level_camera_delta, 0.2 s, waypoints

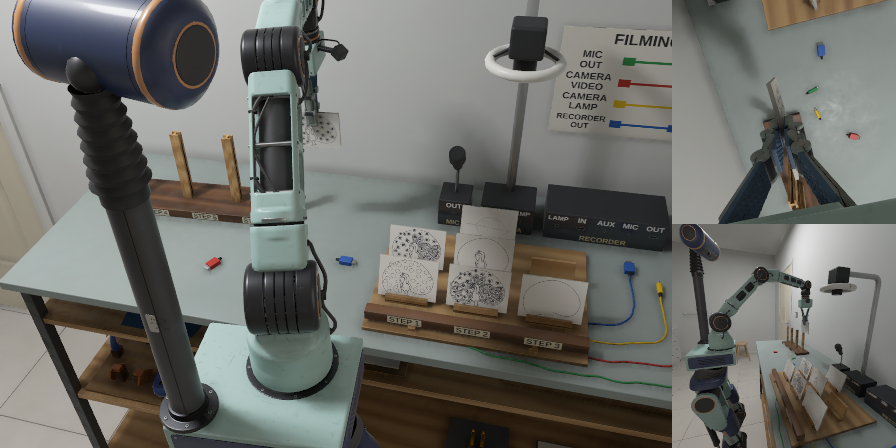R -91 712 1321, 1 100 4, -22 4 -97, 4. Base. Camera 1021, -3 61 79, 100 5 0

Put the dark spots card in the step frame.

R466490529498499501496 B500500500
